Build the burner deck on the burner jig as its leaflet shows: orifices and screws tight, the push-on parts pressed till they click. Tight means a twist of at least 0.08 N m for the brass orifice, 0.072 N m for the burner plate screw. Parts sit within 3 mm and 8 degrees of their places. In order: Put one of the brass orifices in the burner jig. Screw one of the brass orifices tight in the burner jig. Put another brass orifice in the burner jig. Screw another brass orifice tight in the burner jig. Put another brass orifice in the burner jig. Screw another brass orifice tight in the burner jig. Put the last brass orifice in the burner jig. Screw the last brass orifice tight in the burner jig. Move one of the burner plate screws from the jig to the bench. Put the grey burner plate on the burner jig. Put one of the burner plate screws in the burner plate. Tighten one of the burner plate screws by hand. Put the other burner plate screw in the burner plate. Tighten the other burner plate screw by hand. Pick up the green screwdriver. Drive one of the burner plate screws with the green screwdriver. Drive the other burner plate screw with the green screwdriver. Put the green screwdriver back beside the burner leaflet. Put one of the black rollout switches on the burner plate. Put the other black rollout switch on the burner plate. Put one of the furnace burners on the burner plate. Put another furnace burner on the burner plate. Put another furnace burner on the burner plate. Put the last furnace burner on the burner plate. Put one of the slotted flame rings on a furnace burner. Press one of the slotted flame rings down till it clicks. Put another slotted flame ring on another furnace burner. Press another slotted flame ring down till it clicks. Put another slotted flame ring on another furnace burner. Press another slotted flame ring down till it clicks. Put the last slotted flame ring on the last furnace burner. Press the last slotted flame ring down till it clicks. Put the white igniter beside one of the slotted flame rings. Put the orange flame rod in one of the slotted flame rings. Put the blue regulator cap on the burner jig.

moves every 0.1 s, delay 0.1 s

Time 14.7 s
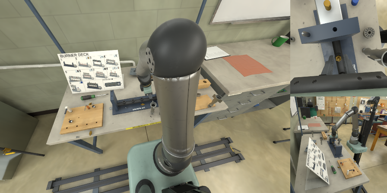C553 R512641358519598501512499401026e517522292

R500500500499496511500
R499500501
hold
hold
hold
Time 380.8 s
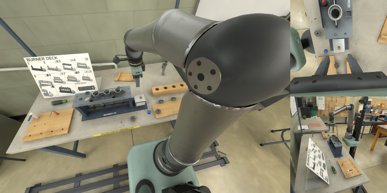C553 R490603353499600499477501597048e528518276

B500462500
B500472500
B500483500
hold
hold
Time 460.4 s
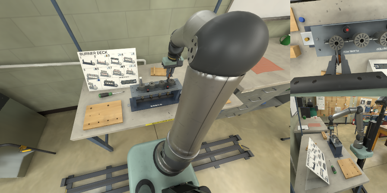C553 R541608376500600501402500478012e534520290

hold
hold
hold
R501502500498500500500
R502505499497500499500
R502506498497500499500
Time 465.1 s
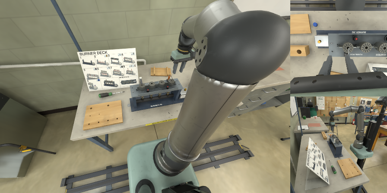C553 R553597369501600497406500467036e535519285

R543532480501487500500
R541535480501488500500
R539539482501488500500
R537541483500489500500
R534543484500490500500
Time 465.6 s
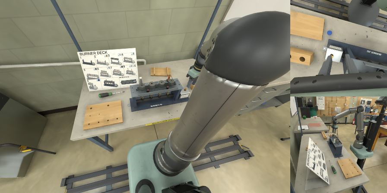C553 R577617359501600499417500445036e539519285

R531545485501491500500
R526547487501492500500
R520545490501494500500
R512535495501496500500
R505522498
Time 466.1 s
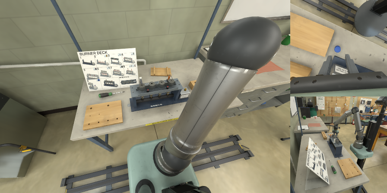C553 R591641352500600500426500433036e547523297

R501510499
hold
hold
R500500500
R500501500
R500506500
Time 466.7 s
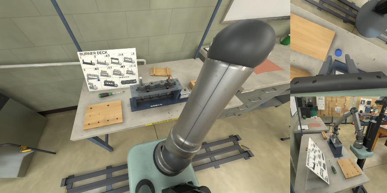C553 R592646352500600501426500432036e549525301

R500512500
R501519500499500500500
R500523500
R500519501
R500512500
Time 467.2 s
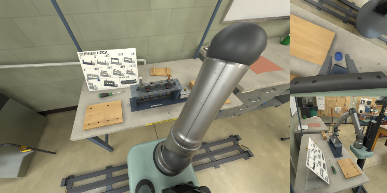C553 R592653352500600500426500432036e552528306

R500506500
R500502500
hold
R500500500500500499464
hold
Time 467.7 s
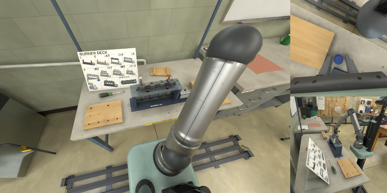C553 R592657352500600500426500432036e553529308

hold
hold
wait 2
R500492500
R500482500
R498467503500497500500
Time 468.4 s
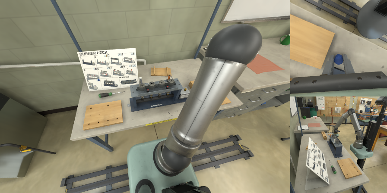C553 R592656352501600500426500432023e552529307

R495456508500494501500
R491451513500490500500
R486451520499486500500
R481454527499481500500
R479464531500478500500
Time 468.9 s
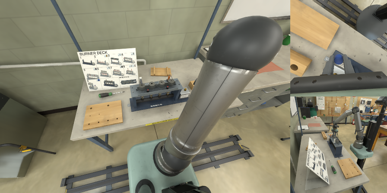C553 R588632358501600500437500422023e546523296

R478487531500477500500
R481509528500480500500
R489519518500488500500
R496518506500495500500
R499511501
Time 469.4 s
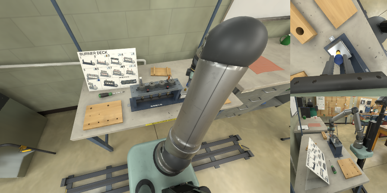C553 R578627372501600499469500405023e544524300

hold
hold
hold
R500507500
R500514500
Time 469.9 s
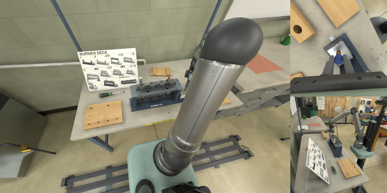C553 R577630372501600500470500405023e545525302

R500516500
R500513499
R500510500
R500508500
R500505500
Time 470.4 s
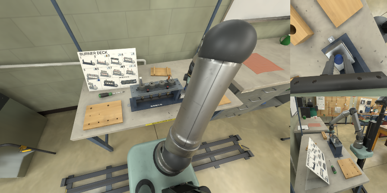C553 R577637372501600500470500405023e546526305

hold
R500500500
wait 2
R500502500
R500504500
R500505500
R500506500500501500500
R500506500
hold
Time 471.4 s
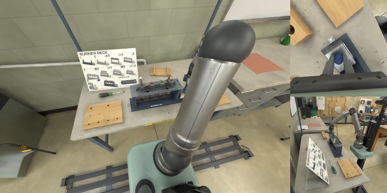C553 R578638373501600500470500405023e546527306

hold
R500504500
R500502500
R500499500
R500497500
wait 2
R500497500500500500511
hold
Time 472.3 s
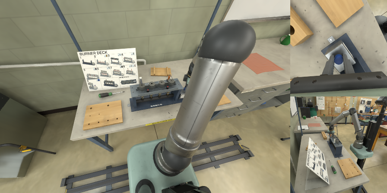C553 R577638372501600500470500405026e546527306

hold
hold
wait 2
R500493500
R500484500
R500472499
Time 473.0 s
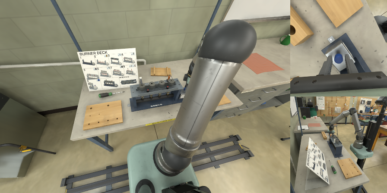C553 R577636372501600500469500405034e546526305

R500462498
R501453497
R501449496
R501448494
R501448493500500501540
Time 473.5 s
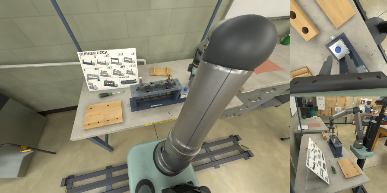C553 R578614371501600500470500405034e543522294

R502451492500500501540
R502458492500500501540
R502474493500500500536
R501490495499500500500
R501498497
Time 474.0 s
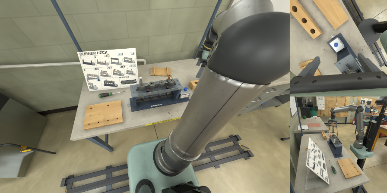C553 R579591367500600501470501405110e541519285

hold
hold
hold
hold
hold
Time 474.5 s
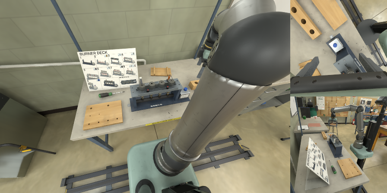C553 R579590366500600500470500405110e541519285

hold
hold
hold
hold
